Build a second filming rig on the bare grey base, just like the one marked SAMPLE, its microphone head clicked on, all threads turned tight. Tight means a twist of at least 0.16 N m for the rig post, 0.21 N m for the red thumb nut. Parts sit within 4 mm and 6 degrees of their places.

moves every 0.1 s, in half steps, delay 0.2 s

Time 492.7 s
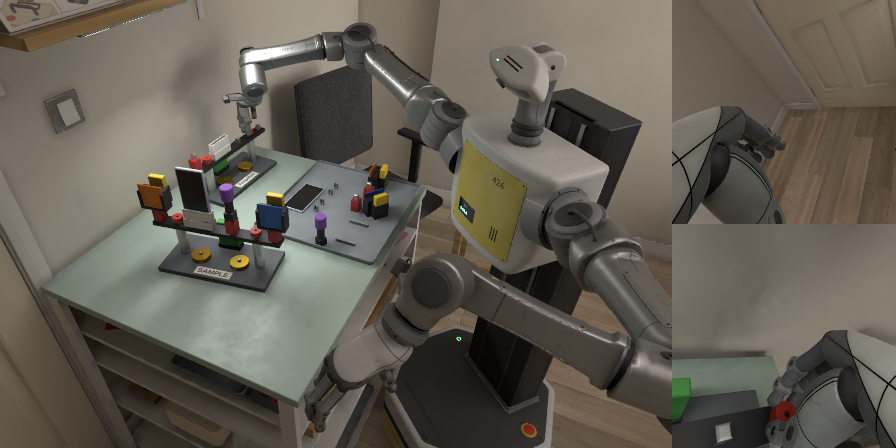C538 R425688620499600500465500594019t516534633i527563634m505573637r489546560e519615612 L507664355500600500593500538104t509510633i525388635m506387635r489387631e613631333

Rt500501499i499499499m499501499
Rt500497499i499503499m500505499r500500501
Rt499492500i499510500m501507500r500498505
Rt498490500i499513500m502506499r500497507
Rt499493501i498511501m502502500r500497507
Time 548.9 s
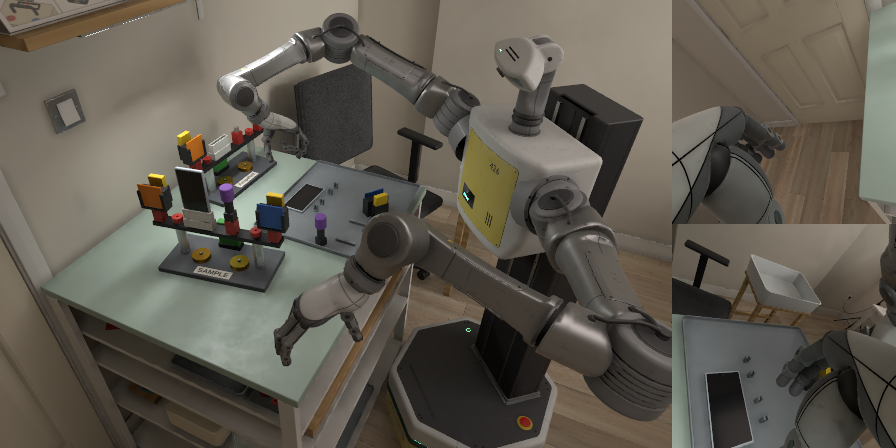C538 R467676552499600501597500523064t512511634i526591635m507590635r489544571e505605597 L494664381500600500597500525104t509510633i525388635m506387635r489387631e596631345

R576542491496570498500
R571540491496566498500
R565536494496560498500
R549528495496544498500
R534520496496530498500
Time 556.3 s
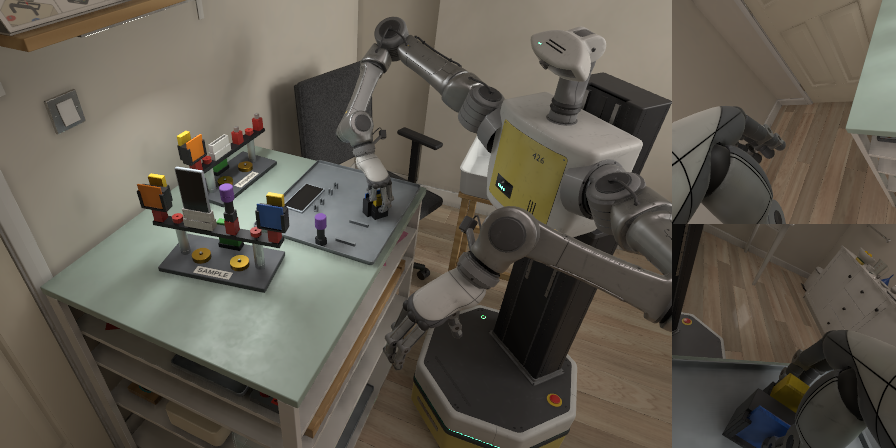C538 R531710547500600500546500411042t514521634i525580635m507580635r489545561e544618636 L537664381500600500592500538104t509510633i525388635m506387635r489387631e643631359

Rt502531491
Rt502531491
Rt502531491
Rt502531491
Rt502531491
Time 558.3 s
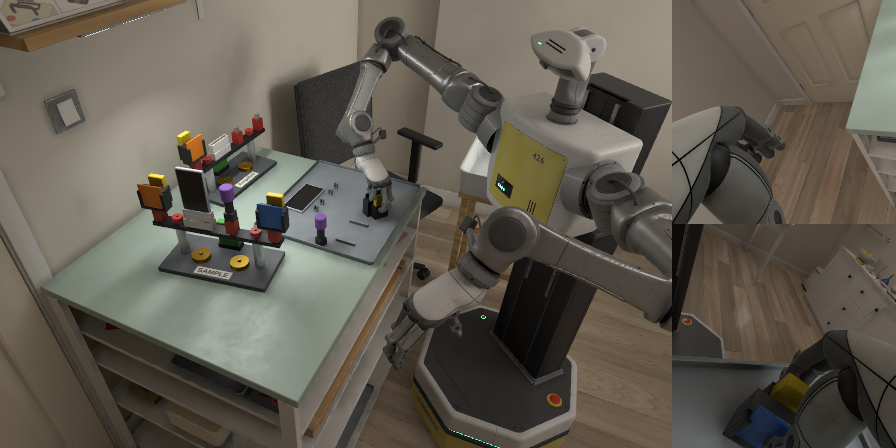C538 R531710547500600500546500411042t514522634i525580635m507580635r489546560e544618636 L537664381500600500592500538104t509510633i525388635m506387635r489387631e643631359

Rt501531491
Rt501531491
Rt501531491
Rt501531491
Rt501531491
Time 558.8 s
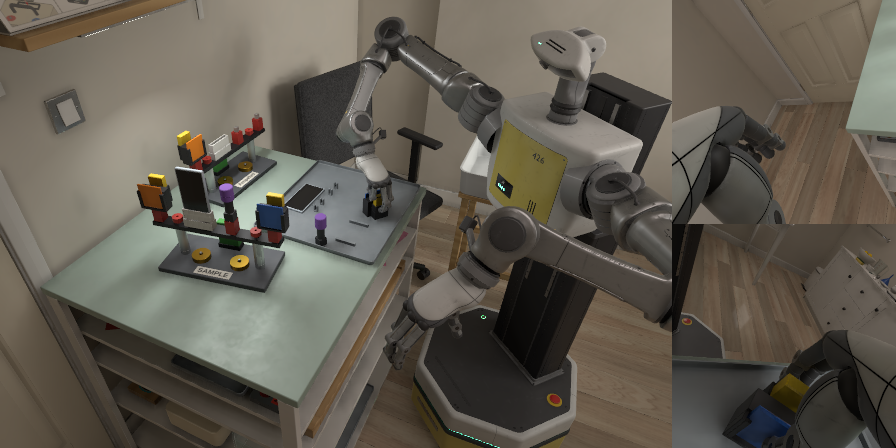C538 R531710547500600500546500411042t514522634i525580635m507580635r489546560e544618636 L537664381500600500592500538104t509510633i525388635m506387635r489387631e643631359

Rt501531491
Rt501531491
Rt501531491i499485497
Rt501531491
Rt501531491
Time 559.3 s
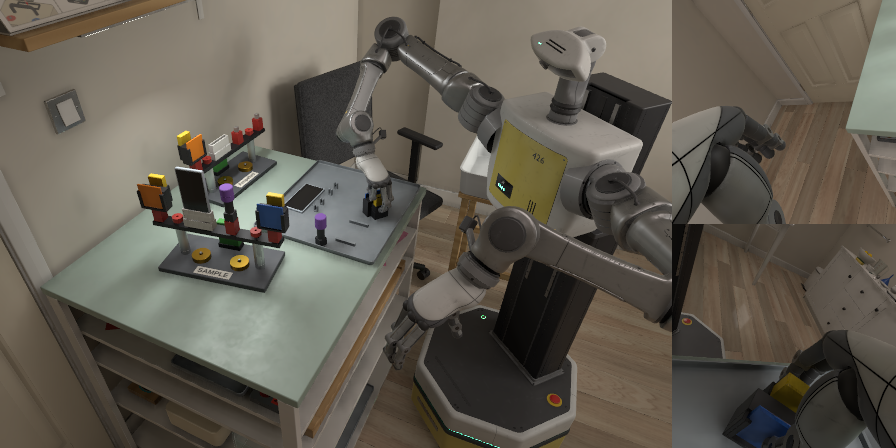C538 R531710547500600500546500411042t514522634i525580635m507580635r489546560e544618636 L537664381500600500592500538104t509510633i525388635m506387635r489387631e643631359

Rt501531491
R502496501t501531491
R502482501t501531491
R502466501t501530491
R502460501t500530491
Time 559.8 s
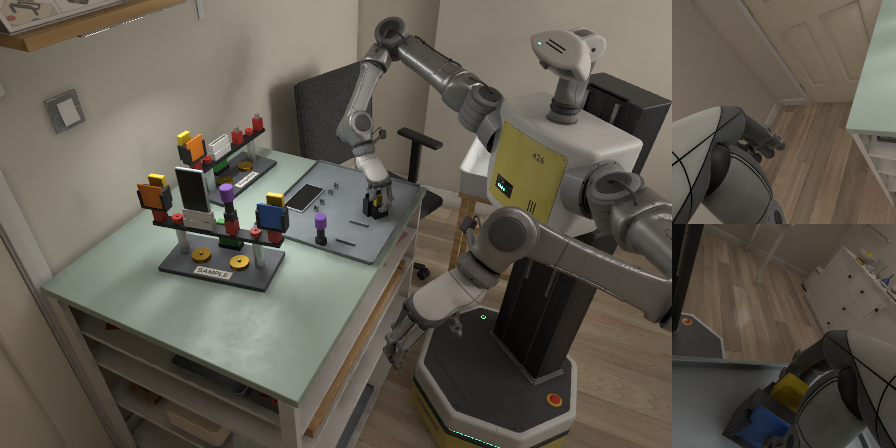C538 R531709547500600500546500411042t514522634i526580635m507580635r489546560e545617636 L537664381500600500592500538104t509510633i525388635m506387635r489387631e643631359

R503466499t500530491
R503478499t500530491m499485495
Rt500530491
Rt500530491
Rt500530491
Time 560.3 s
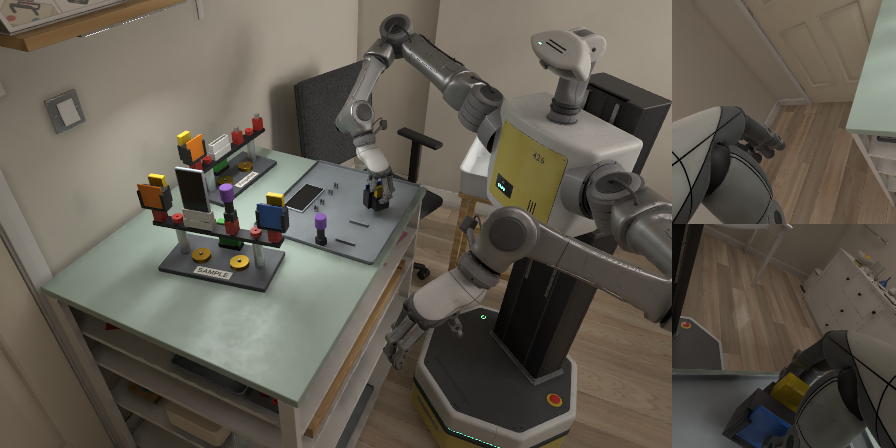C538 R531702547500600500546500411042t514522634i526580635m507580635r489546560e548616638 L537664381500600500592500538104t509510633i525388635m506387635r489387631e643631359

R499498502500498500500t500530491
R490496510500488500500t500530491
R478492520500474500500t500530491
R461488533500458500500t500530491
R448482545502444501500t500530491
R440474551502436501500t500530491
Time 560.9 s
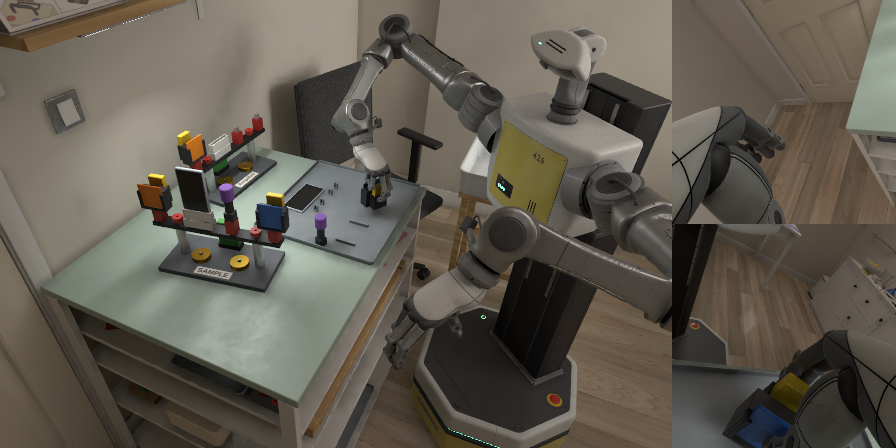C538 R526701551500600500562499421042t514522634i526580635m507580635r489546560e545616636 L537663381500600500592500538104t509510633i525388635m506387635r489387631e643631359

R439468553502432501500t500530491
R438466555502430501500t500530491
R436464554502430501500t500530491e459486455
R435462556502430501500t500530492e460484453
R435462556504430502500t500530492
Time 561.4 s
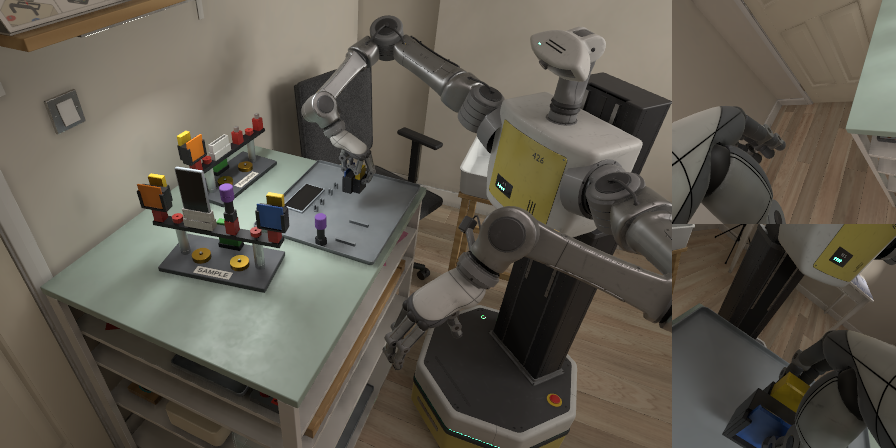C538 R511694564500600499594500465042t514522634i526580635m507580635r489546560e537615628 L537664381500600500592500538104t509510633i525388635m506387635r489387631e643631359

R435462556504430502500t500530491
R435462556504428502500t500530492
R436462554504428502500t500529492
R436462554504430502500t500529492
R436462554504430502500t499529492i499486497m500486495e489478474
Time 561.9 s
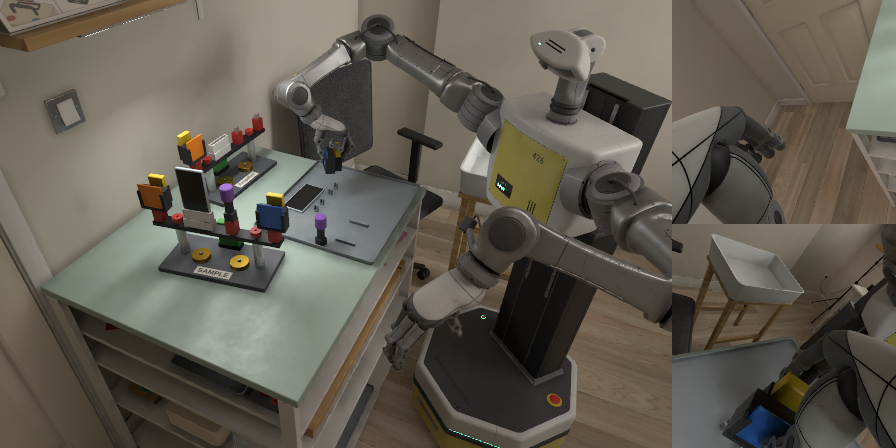C538 R494685579500600498596500529042t514522634i526580635m507580635r489546560e530612620 L537664381500600500592500538104t509510633i525388635m506387635r489387631e643631359

R435462556504430502500t499529492
R435462556504430502500t499529492
R437464557504430502500t499529492m499486496
R437464557503428504500t499529492
R436464558503428504500t499529492
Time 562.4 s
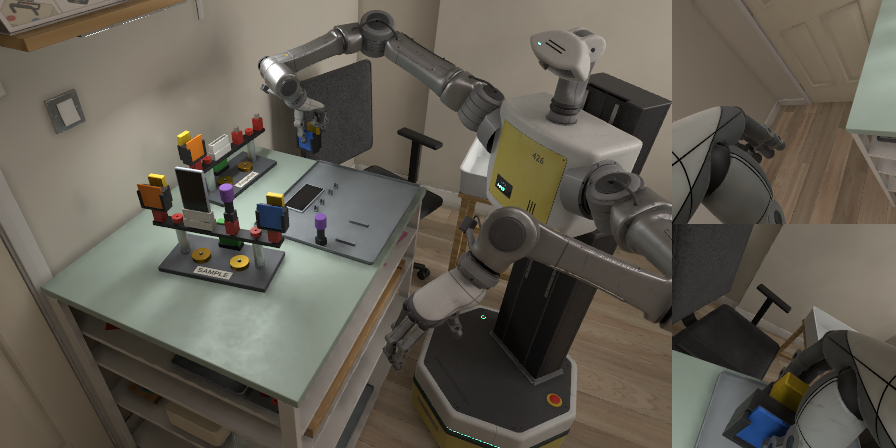C538 R476675593501600499560500580042t514522634i526580635m508580635r489546560e530607617 L537664381500600500592500538104t509510633i525388635m506387635r489387631e643631359

R434464557503428504500t499528492
R435466556503430504500t499528492
R435468556503430504500t499528492e522494521
R435472556503430504500t500529492e524496522
R437474557501430503500t500529492e523502524
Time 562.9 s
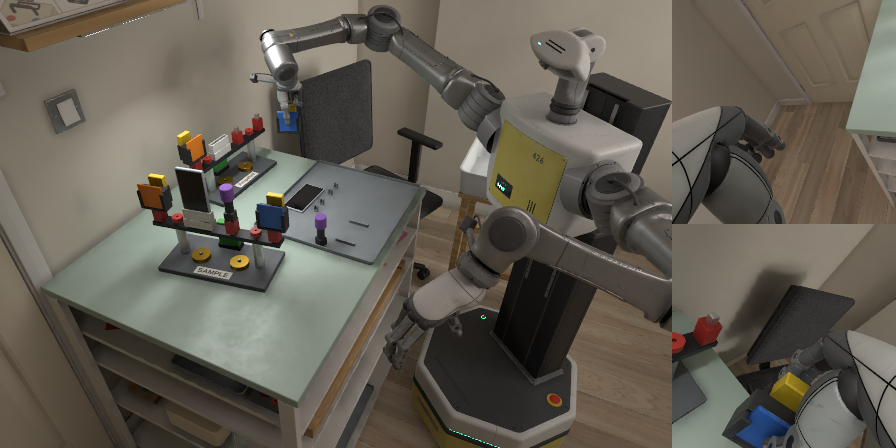C538 R457667609502600500492500600042t514522634i526580635m507580635r489546560e536605623 L537663381500600500592500538104t509510633i525388635m506387635r489387631e643631359

R436478558501428503500t500529492
R435482556500428504500t500529492
R437488557500430504500t500528492
R441496554500434504500t500528492
R446504548500442504500t500528492
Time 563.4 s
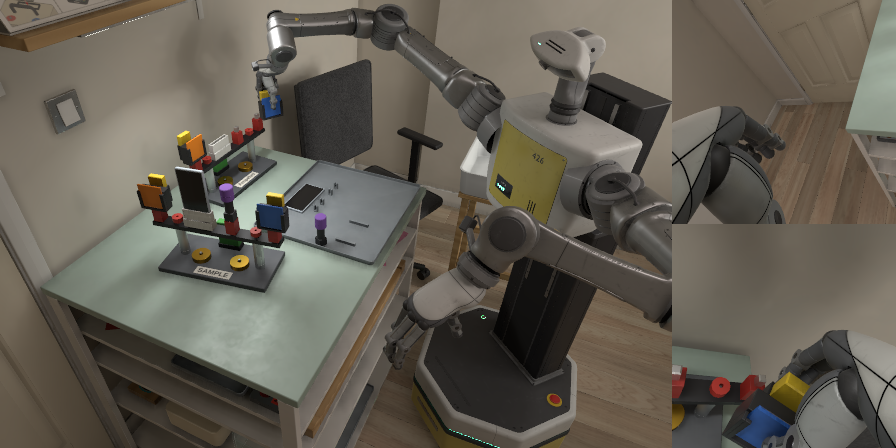C538 R441663623502600500439501579042t514522634i526580635m507580635r489546560e541608629 L537663381500600500592500538104t509510633i525388635m506387635r489387631e643631359

R459508537502456505500t500529492
R473508524502470505500t500529492
R489504512500484504500t500529492
R498498504t500529492
Rt500528492
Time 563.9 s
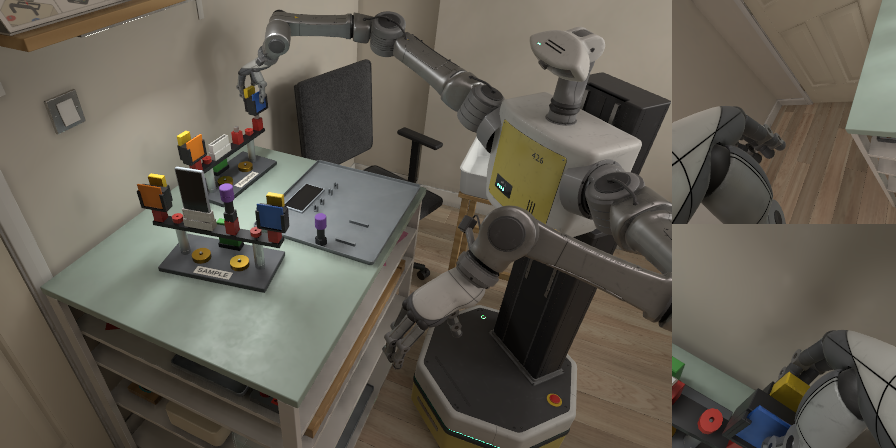C538 R430665633501600501412500548042t514522634i526580635m507580635r489546560e539613630 L537663381500600500592500538104t509510633i525388635m506387635r489387631e643631359

Rt500528492
Rt500528493
Rt500529492
R504494497t500529492
R505494496t500529492
Rt500529492
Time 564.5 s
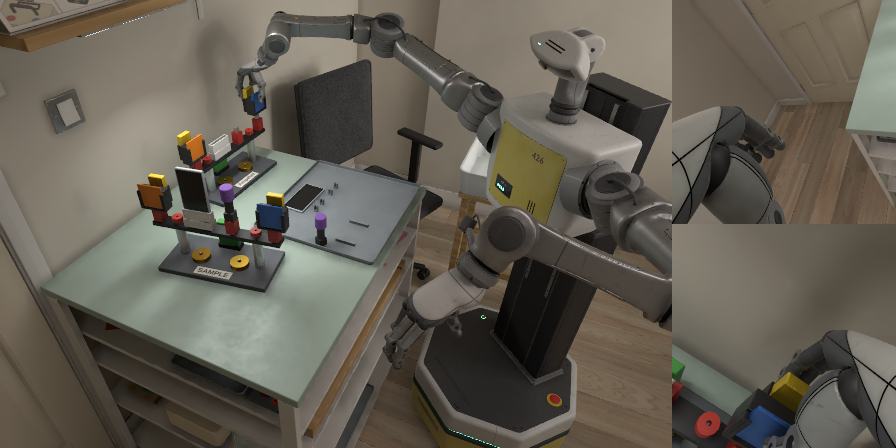C538 R430665633500600501412500547042t514522634i526580635m507580635r489546560e539613630 L537663381500600500592500538104t509510633i525388635m506387635r489387631e643631359

Rt500529492
Rt500529492
Rt500529492
R503498499t500528492
R503506499t500528492
R503512499t500529492
R503512499498500499500t500529492i498485497m499485495
R504508500t500529492
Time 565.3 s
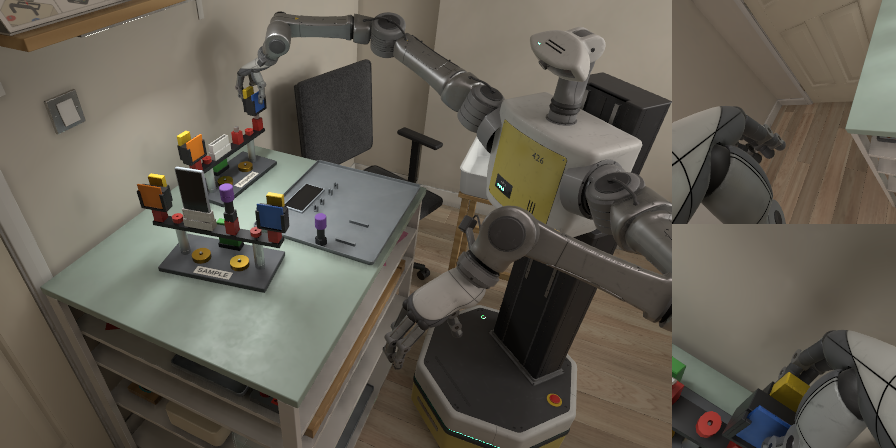C538 R430666633500600500412499547042t514522634i526580635m507580635r489546560e539613630 L537663381500600500592500538104t509510633i525388635m506387635r489387631e643631359

R504502500t500529492
Rt500529492
Rt500529492
Rt500529492
Rt500529492
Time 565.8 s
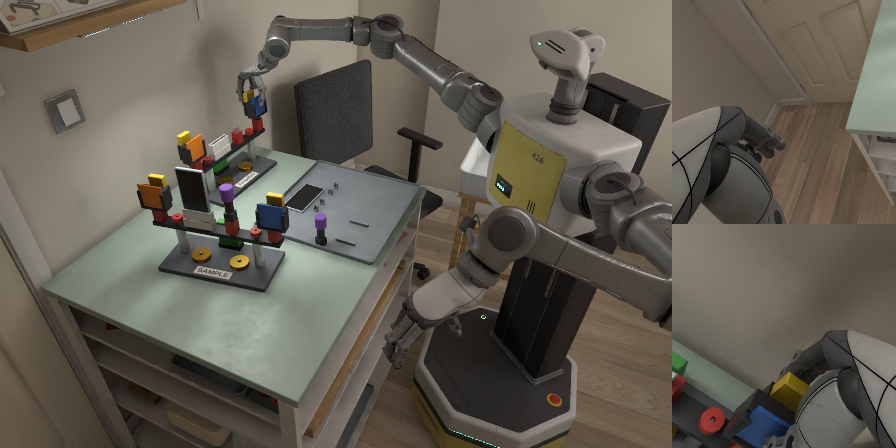C538 R430668633500600500412500547042t514522634i526580635m507580635r489546560e539614630 L537663381500600500592500538104t509510633i525388635m506387635r489387631e643631359

R504502497t500529492
R504512497t500529492
R503516499t500529492
Rt500529492
Rt500515497i499492499m500492498
Rt500501500i500500501m500499500
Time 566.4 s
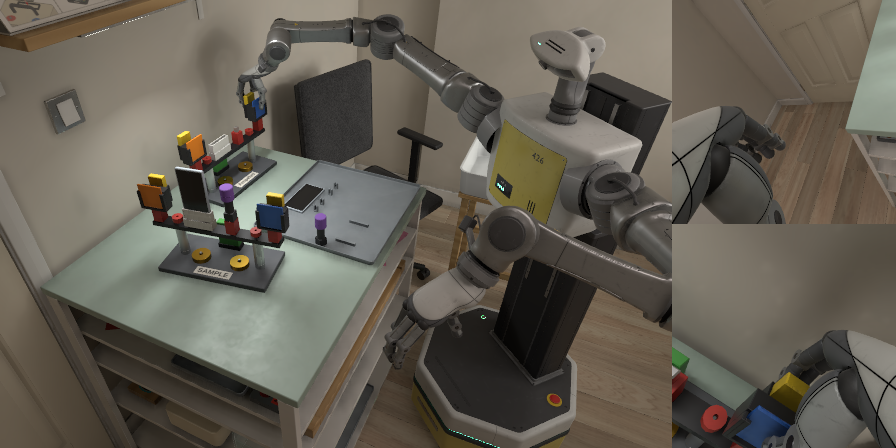C538 R430671633500600500412500547042t514522634i526580635m507580635r489546560e539615631 L537663381500600500592500538104t509510633i525388635m506387635r489387631e643631359

Rt500499500i500501500m500501500
hold
Rt500500499i500501500m500501500
Ri500501500
Rt499496500i500505500m500505500r500500501
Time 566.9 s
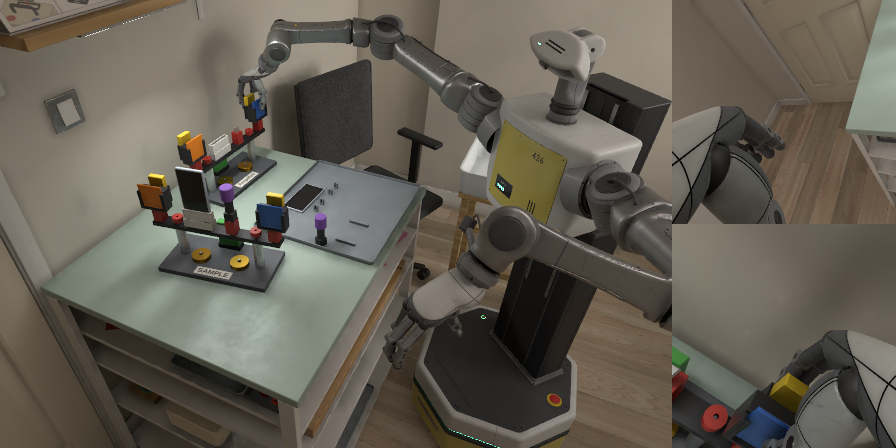C538 R430671633500600500412500547047t513519634i526582636m507582635r489546560e539615631 L537663381500600500592500538104t509510633i525388635m506387635r489387631e643631359

Rt499491500i500507499m500508499r500498505
Ri500508500m500508500r500499506
Rt499495500i499504500m500504500r500499506
Rt500499500r500499506
hold
Rr500499503
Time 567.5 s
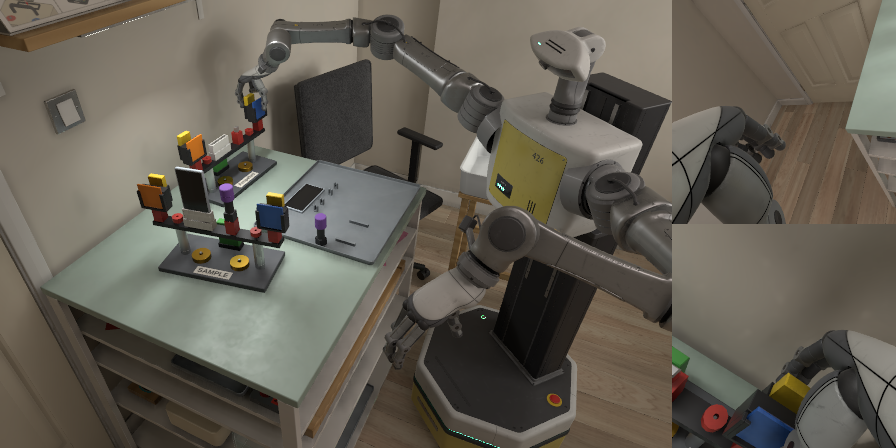C538 R430671633500600500412500547064t512510634i526590636m507591635r489545567e539615631 L537663381500600500592500538104t509510633i525388635m506387635r489387631e643631359

hold
hold
R503476499
R503452499
R504430497
R505422496
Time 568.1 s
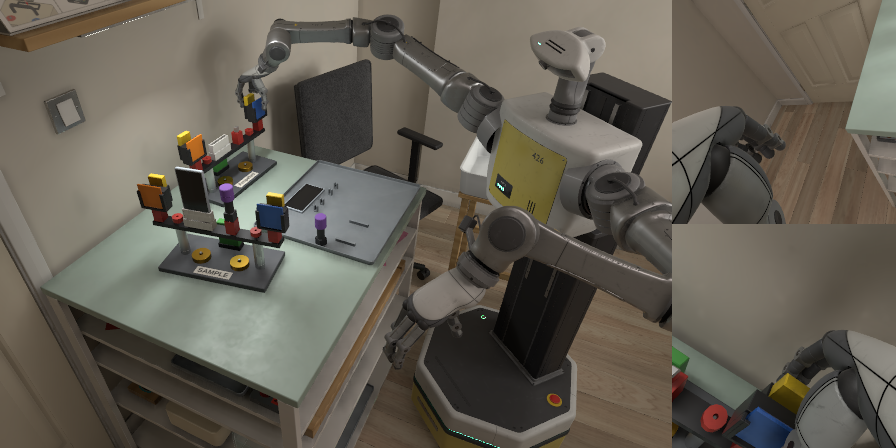C538 R430668633500600500412500547064t512511633i525590636m507591635r489543571e539614630 L537663381500600500592500538104t509510633i525388635m506387635r489387631e643631359

R507438492e496478486
R511462483502502501500t500503501i500499500m500498500
R522482460502504501500t501506501i500496500m500495500
R535494437500506500500
R544500415500508500500t501504500i500495500m500495500
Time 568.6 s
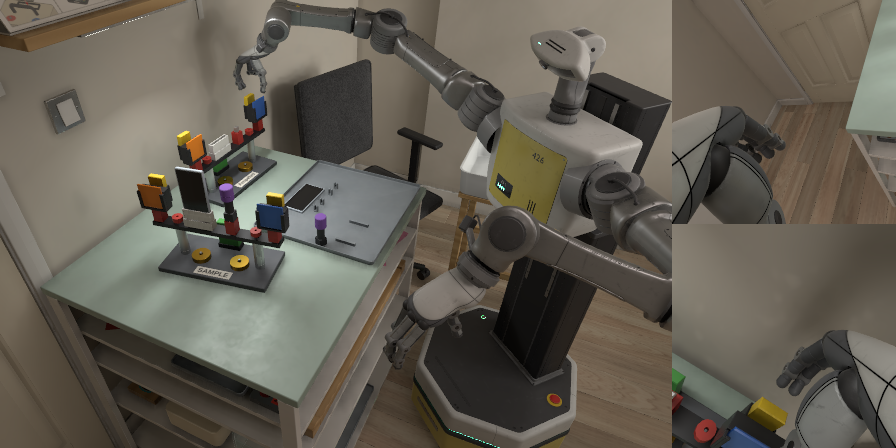C538 R431654630500600500412500548061t512512634i525590636m507590635r489543571e541609630 L537663381500600500592500538104t509510633i525388635m506387635r489387631e643631359

R549502406500510500500t501503500i500495500m500495500
R550506400499510497500t501504500i500495500
R550508400499510497500t500507499m500497499
R549512402499510497500t500500499m500499500e490482481
R551512403498510499500t500499500
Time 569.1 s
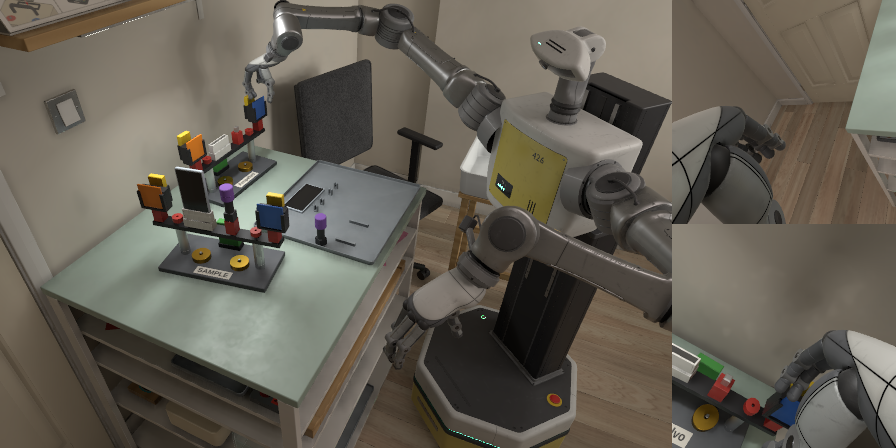C538 R442655607499600500416499555047t513519634i525582636m507582635r489543571e544606631 L537663381500600500592500538104t509510633i525388635m506387635r489387631e643631359

R551514403499508497500t500498501
R551516403499508497500
R549520402499510497500t500501500
R549522402499510497500
R549524402501510498500e464478446
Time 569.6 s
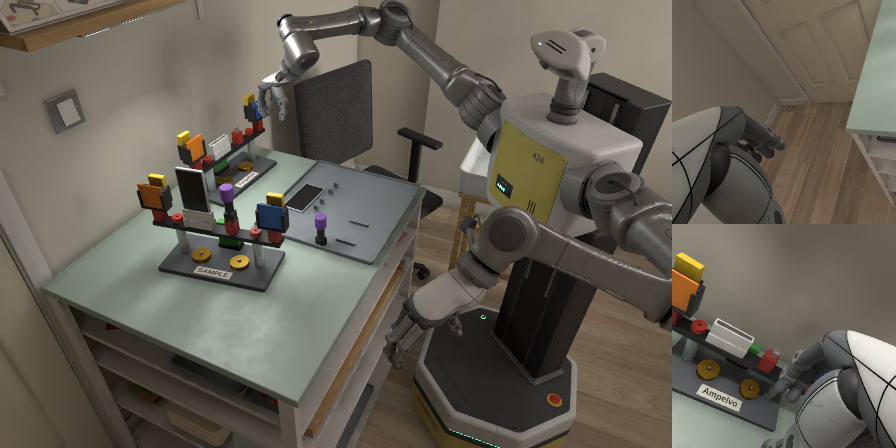C538 R455659581499600500422499562046t513520634i525581636m507581635r489543571e539602624 L537663381500600500592500538104t509510633i525388635m506387635r489387631e643631359

R550526404500510500500e462478440
R550526404498508499500e459484437
R548530408499508497500e458490431
R546532409499510497500e457492424
R546534409498510499500e457496420
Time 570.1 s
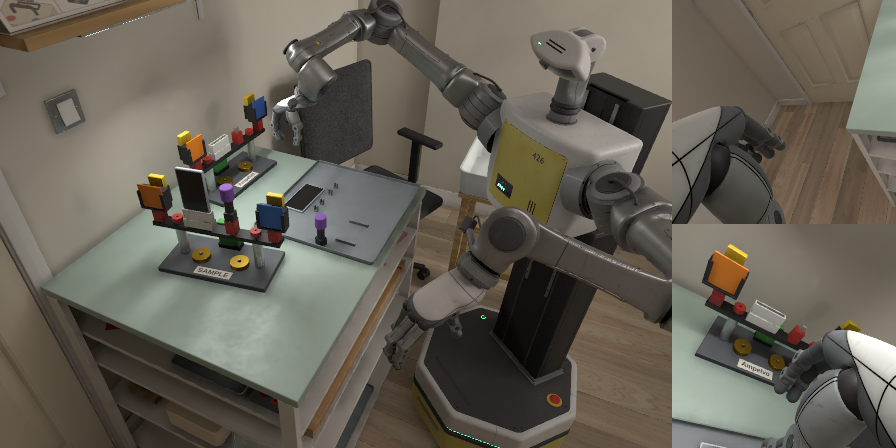C538 R468666555499600500427499569045t514521634i525581636m507581635r489543571e530597609 L537664381500600500592500538104t509510633i525388635m506387635r489387631e643631359

R547538410498508499500e458500418
R548542412500508500500
R545544413500508500500
R544548415498508499500
R541550422498508499500
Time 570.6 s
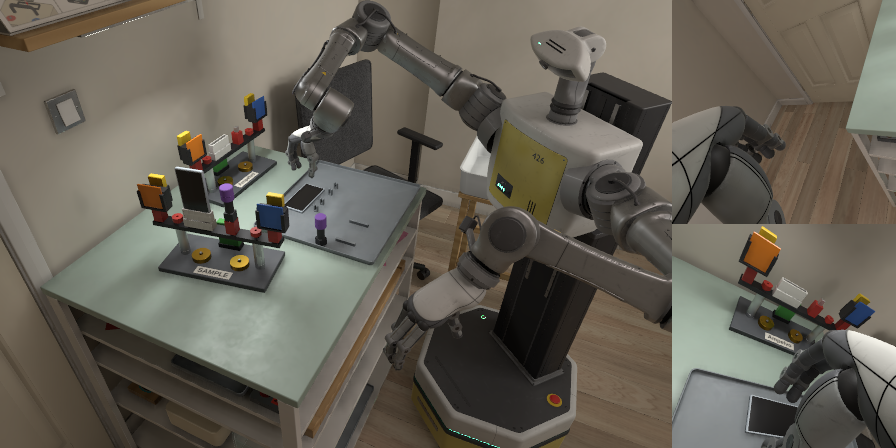C538 R480677531499600500434499575045t514521634i525581636m507581635r489543571e519597587 L537664381500600500592500538104t509510633i525388635m506387635r489387631e643631359

R537548429498508499500
R529540447498506499500
R521528466e490514451
R510514485
R504502497
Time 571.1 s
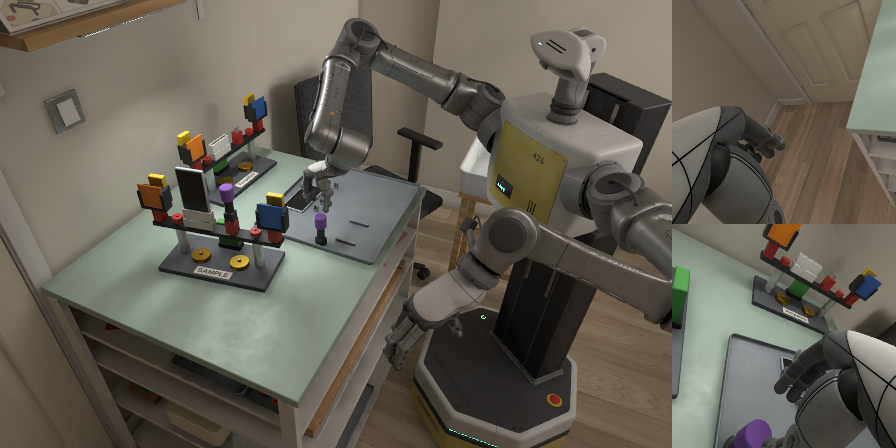C538 R489689512500600500439500579045t514521634i525581636m507581635r489543571e513603568 L537664381500600500592500538104t509510633i525388635m506387635r489387631e643631359

hold
hold
hold
hold
R500500504
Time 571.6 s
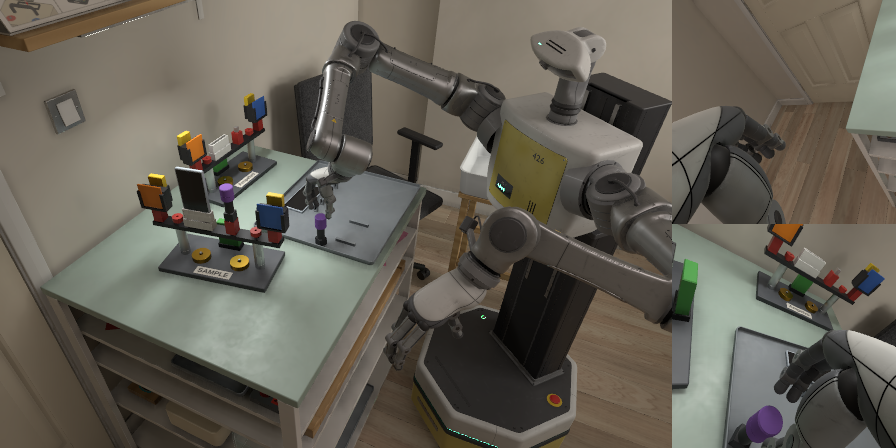C538 R489690511500600500439500579045t514521634i525581636m507581635r489543571e513603567 L537664381500600500592500538104t509510633i525388635m506387635r489387631e643631359

R499500506
hold
hold
hold
R503516504500502500500
R503534504
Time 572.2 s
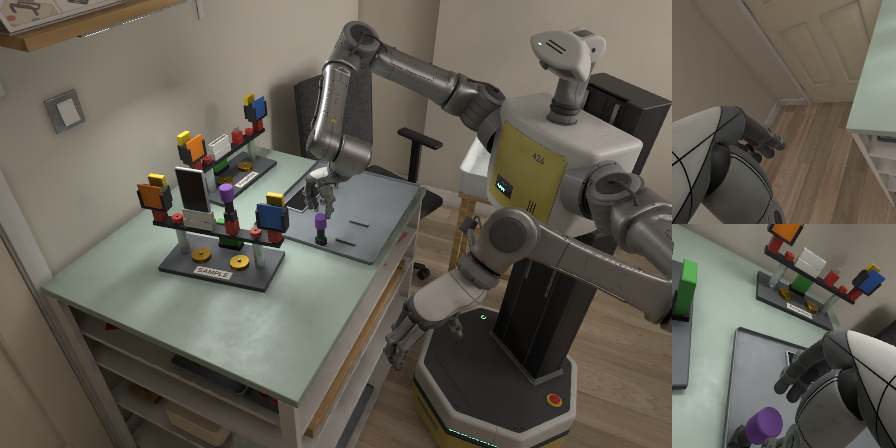C538 R489691511500600500439500579045t514521634i525581636m507581635r489543571e513603568 L537664381500600500592500538104t509510633i525388635m506387635r489387631e643631359

R502538505
R502532505
R503518504
hold
hold
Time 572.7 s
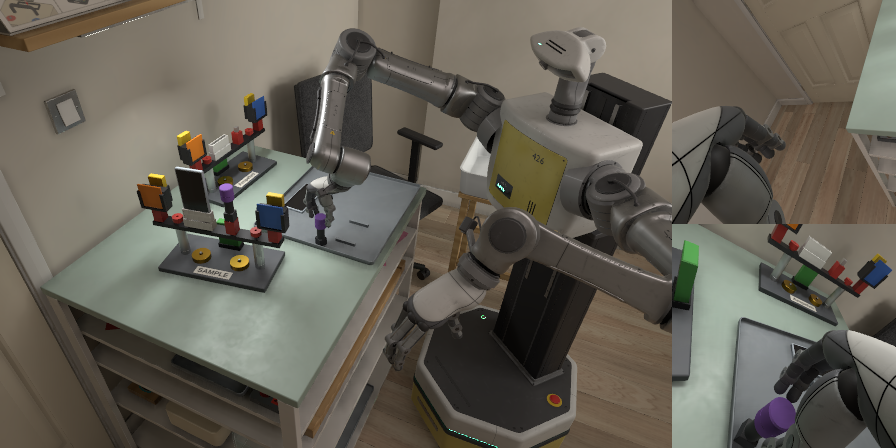C538 R489699512500600500439500580045t514521634i525581636m507581635r489543571e511607566 L537664381500600500592500538104t509510633i525388635m506387635r489387631e643631359

R501500503t500502500i500498500m500499500
R501500503t501505500i500494500m500495500
Rt501508500i500491500m500492500
Rt502510500i500490500m500490500
Rt502509500i500494500m500490500
Rt500499500i500499500m500495500
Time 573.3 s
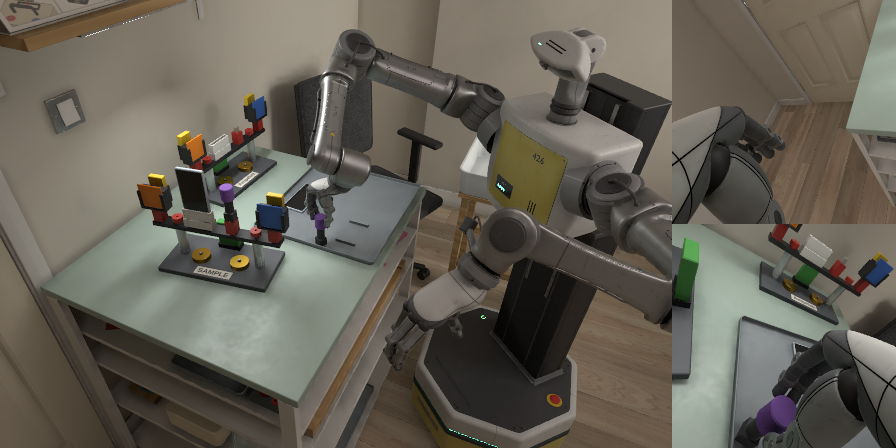C538 R489699512500600500439500580029t515528634i525573636m507573635r489543571e511607566 L537664381500600500592500538104t509510633i525388635m506387635r489387631e643631359

Rt500504499i500496499m500498499
Rt501515495i499491497m499495497r500500498
R501496503t502521494i499490497m499493497r500500497
R501482503t502520494r500500497
R501466503t502519495i499489497m500492497r500500497
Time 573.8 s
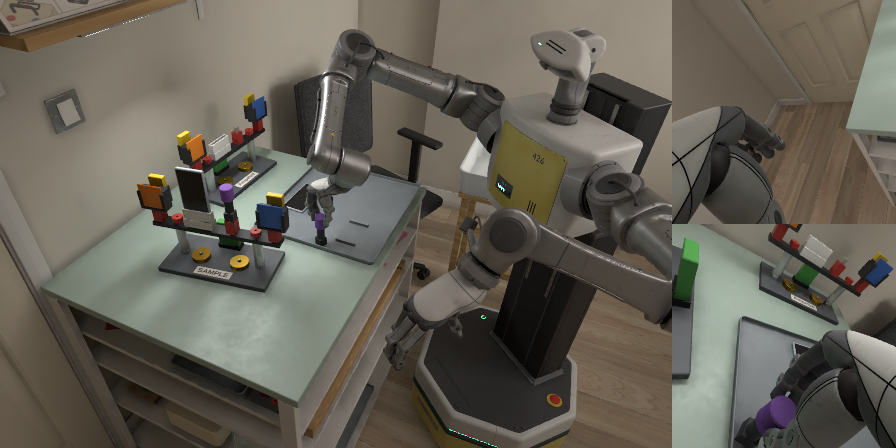C538 R489699512500600500439500580025t515530634i526570635m507570635r489543569e511607566 L537664381500600500592500538104t509510633i525388635m506387635r489387631e643631359

R504460502t502519495i498489497r500500497
R504464502t502520494m500491497r500500497
R501480503t502520494i498488497r500501497
Rt502521494r500501497
R501498503t502521493m500491496r500501497
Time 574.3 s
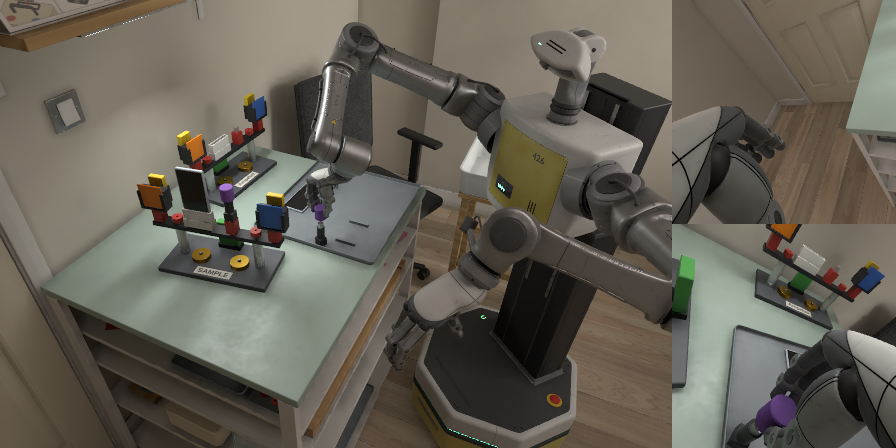C538 R490691512500600500439500580024t515530634i526570636m507570635r489544564e513603568 L537664381500600500592500538104t509510633i525388635m506387635r489387631e643631359

Rt502522493
Rt502523493i498487496m499490496r500501498
Rt502523493
R502504501t502523493r500502499
R502516501500500504500t502523493m500490496
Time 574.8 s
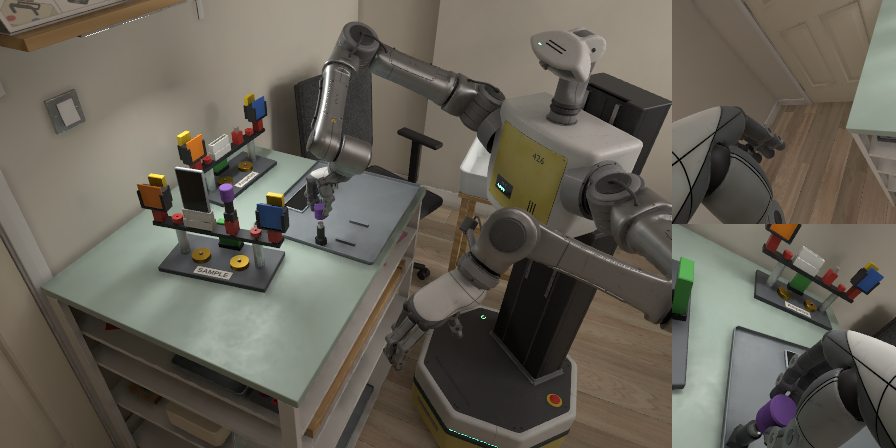C538 R490691512500600500439500580024t515530634i526570636m506570635r489545561e513603568 L537664381500600500592500538104t509510633i525388635m506387635r489387631e643631359

R502518501499500506500t502523493i497486496
Rt502524492
Rt502525492m500489496
R503498504t502525492i498485495
Rt502525492
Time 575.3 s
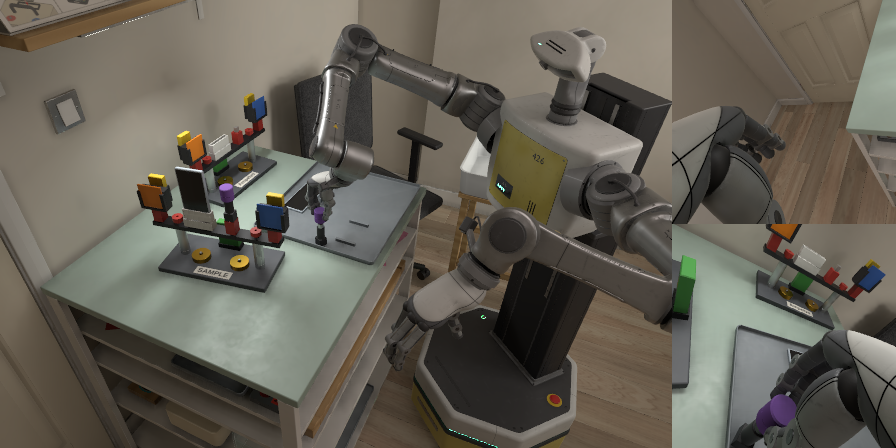C538 R489694511497600499439499580024t515530634i525570636m507570635r489547560e512605567 L537664381500600500592500538104t509510633i525388635m506387635r489387631e643631359

R501502503500502500500t502526491
R501508503500504500500t502526491
R501514503t502526491
R503516504t502526491
R503512504t502526491
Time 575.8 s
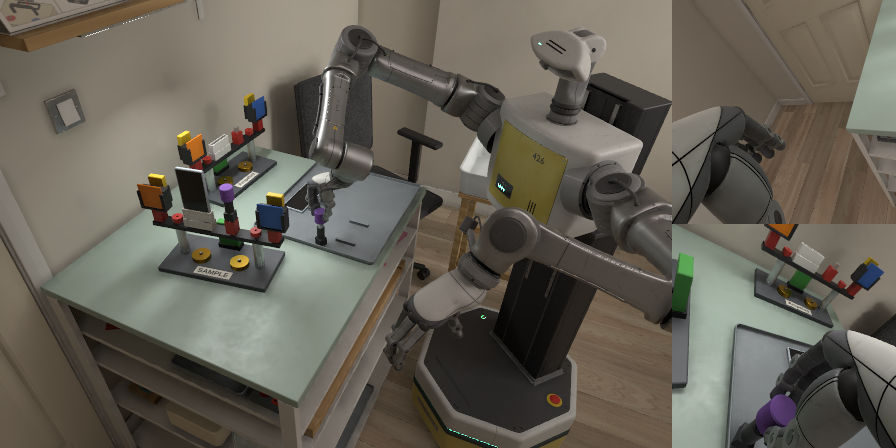C538 R490695511497600500441499581024t515530634i526570636m507570635r489547560e512606566 L537664381500600500592500538104t509510633i525388635m506387635r489387631e643631359

Rt502526491
Rt502526491
Rt502526491
Rt502526491
R501502503t502526491
R501508503t502526491
R502510501t501513497i499492498m500494498
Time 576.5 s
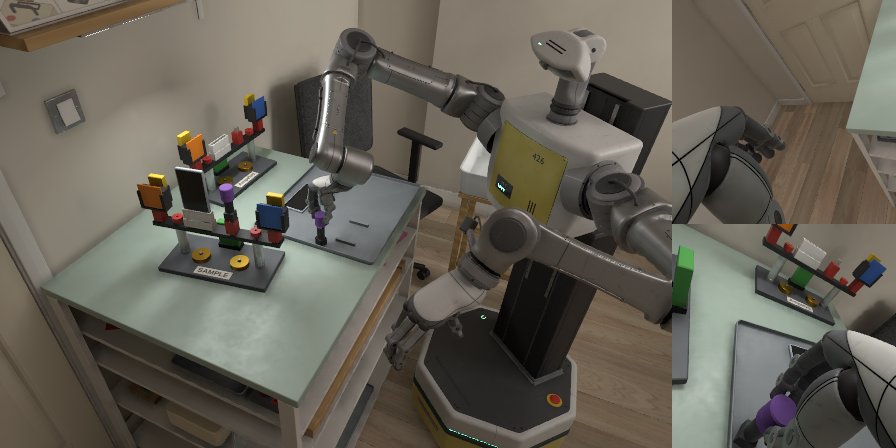C538 R490697512497600500441499581024t515530634i526570636m507570635r489547560e511607566 L537664381500600500592500538104t509510633i525388635m506387635r489387631e643631359

Rt500500499i500499500m500499500
Rt500499500i500501500m500501500
hold
Rt500501500i500501500m500501500
Rt500500499i500501500m500501500
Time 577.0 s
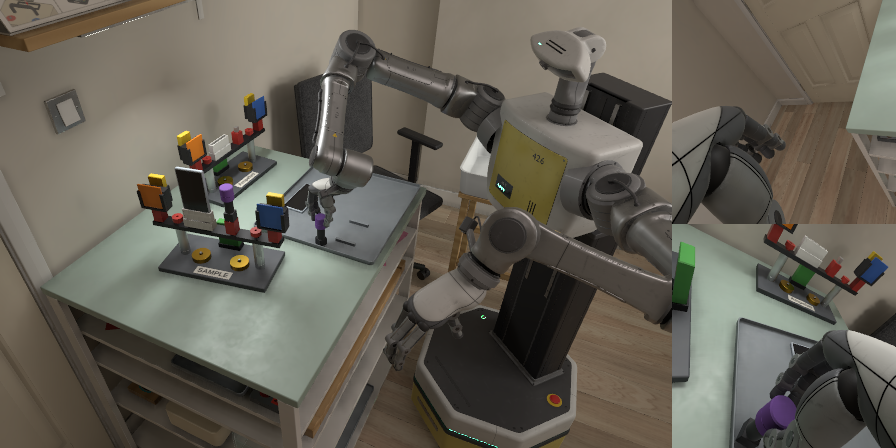C538 R490699511497600500441499581028t515528634i526572636m507571635r489547560e511608566 L537664381500600500592500538104t509510633i525388635m506387635r489387631e643631359

Rt499496500i499505500m500505500
Rt499492500i499510499m500510499r500498505
hold
Ri500505500m500505500r500499506
Rt500499500i500501500r500499506
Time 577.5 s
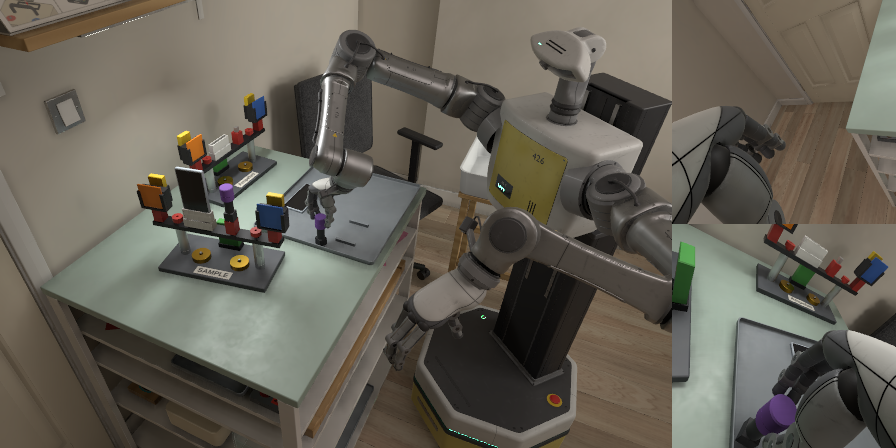C538 R490699511497600500441499581043t514521634i526581635m507580635r489545564e511608566 L537664381500600500592500538104t509510633i525388635m506387635r489387631e643631359

Rr500499505
hold
Rr500499502
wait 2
R499484502
R499470502499500497500
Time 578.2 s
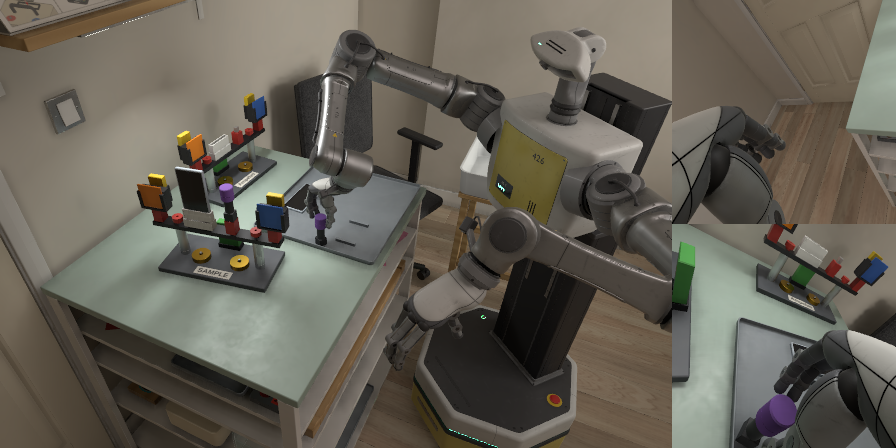C538 R490699511497600500441499581045t514520634i526581635m507582635r489543571e511608566 L537664381500600500592500538104t509510633i525388635m506387635r489387631e643631359

R499464502500500496500
R499468502502500496500
R500480500
hold
hold
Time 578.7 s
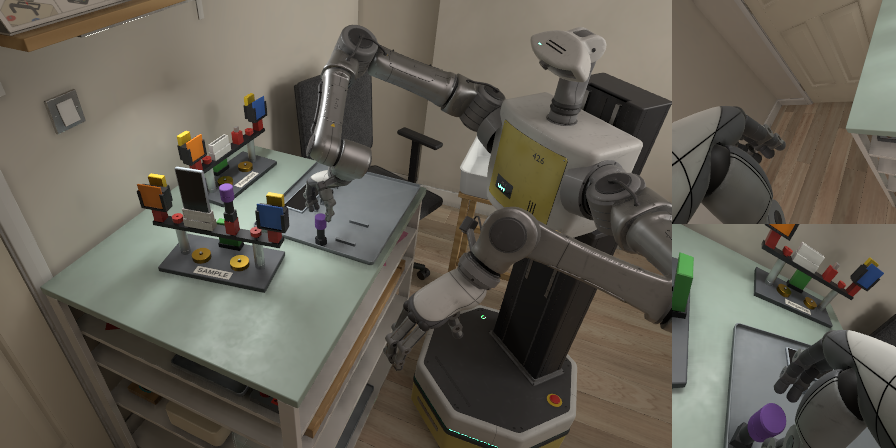C538 R489692511500600500441500581045t514520634i526581635m507582635r489543571e512604567 L537664381500600500592500538104t509510633i525388635m506387635r489387631e643631359

Rt500501500i500499500m500499500
Rt501504500i500496500m500495500
hold
Rt501504500i500496500m500495500
Rt500503500i500496500m500495500
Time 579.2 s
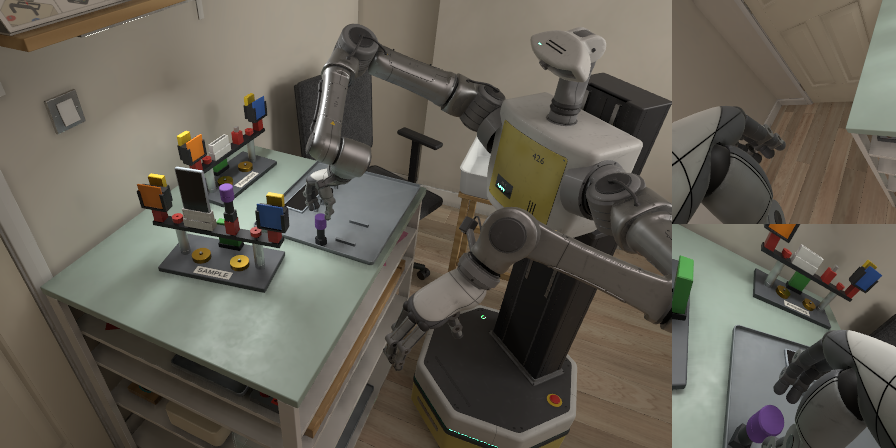C538 R489692511500600500441499581039t514523634i526578635m507578635r489543571e512604567 L537664381500600500592500538104t509510633i525388635m506387635r489387631e643631359

Rt500503500i500496500m500495500
Rt500503500i500496500m500495500
Rt500503500i500496500m500495500
Rt501503500i500496500m500495500
Rt501503500i500496500m500495500
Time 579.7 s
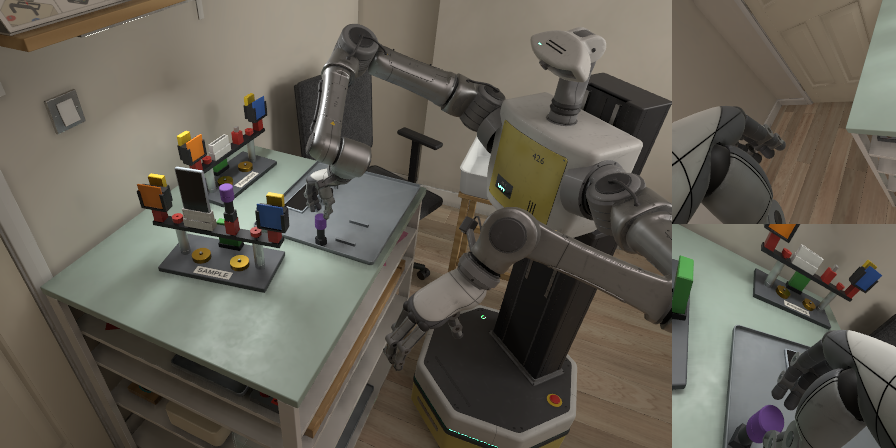C538 R489692511500600500441499581028t515528634i526572635m507570635r489543571e512604567 L537664381500600500592500538104t509510633i525388635m506387635r489387631e643631359

Rt501503500i500496500m500495500
Rt501503500i500496500m500495500
Rt501504500i500496500m500495500
Ri500495500m500495500
Rt501503500i500495500m500495500
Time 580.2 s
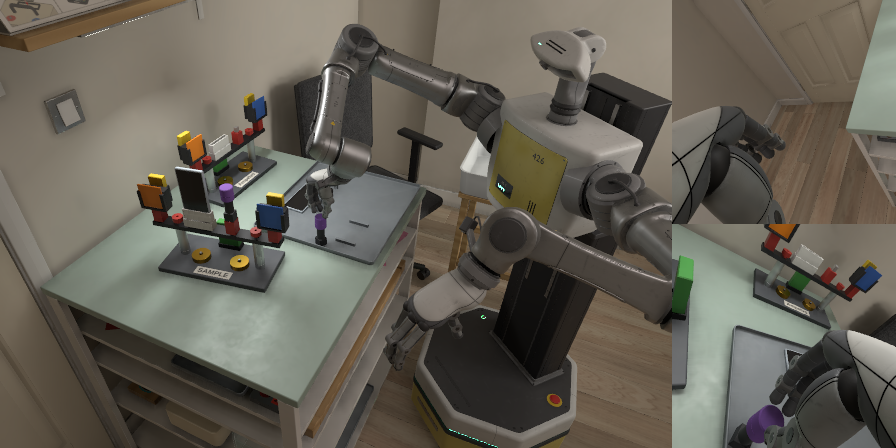C538 R489692511500600500441499581016t516532634i526566635m507562635r489543571e512604567 L537664381500600500592500538104t509510633i525388635m506387635r489387631e643631359

Rt501503500i500495500m500495500
Rt501504500i500495500m500496500
Ri500495500
Rt501504501i500495500
Rt501504501
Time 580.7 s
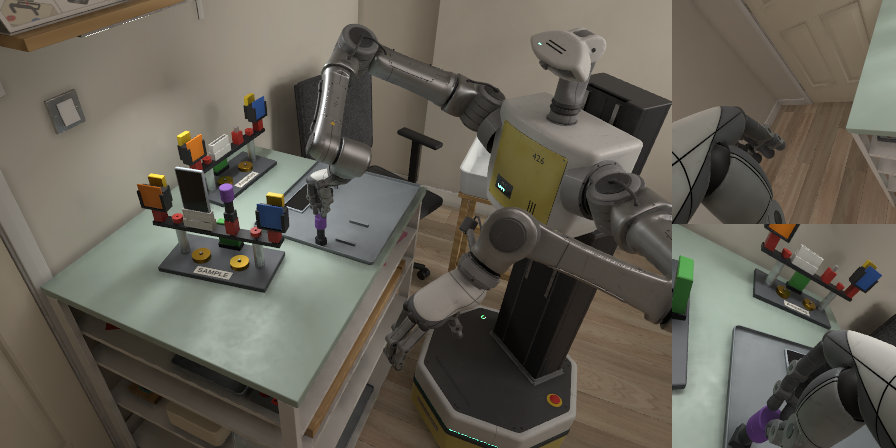C538 R489692511500600500441499581003t516537634i526558636m507555635r489543571e512604567 L537664381500600500592500538104t509510633i525388635m506387635r489387631e643631359

R503500504t501504500
R503506504t501506500
R501510503t501506498i499497499m500497499
R501514503t502519492i497490496m499491495r500501498
R501514503t504534483i495483492m498484491r500500497e498506492
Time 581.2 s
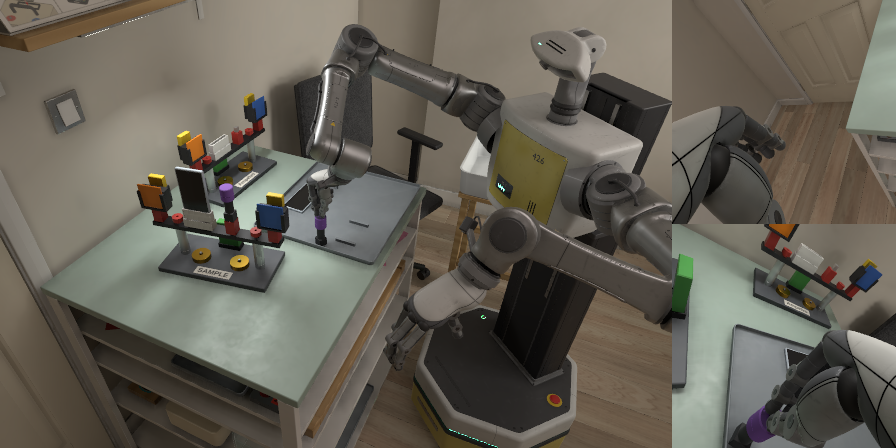C538 R489693511500600500441499581000t517544635i526555636m507555635r489543571e512605567 L537664381500600500592500538104t509510633i525388635m506387635r489387631e643631359

R501518503t505536481i495482491m498484490r500500497e496508491
R501524503t506541475i493479489m498483489r500500497e493514492
R501528503499500497500t505538476i492479489m499489492r500500497e493518492
R500534504t504535478i493480489m500496497r500500497
R498542504t503530483i494482491m500502502r500501497
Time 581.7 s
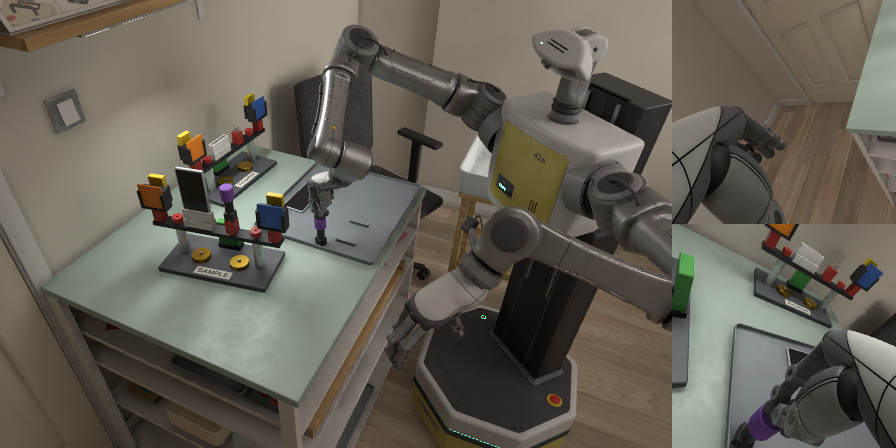C538 R490694511498600500441499581000t519551632i527554635m505537625r489544567e512605566 L537663381500600500592500538104t509510633i525388635m506387635r489387631e643631359

R498546504t503528484i494483491m500503502r500501497
R500548504t504530482i494482491m500501501r500501497
Rt506527485i496483492m500501501r500501497
Rt505522487i496486494m500503502r500501497
Rt503516491i497490496m501505503r500501497
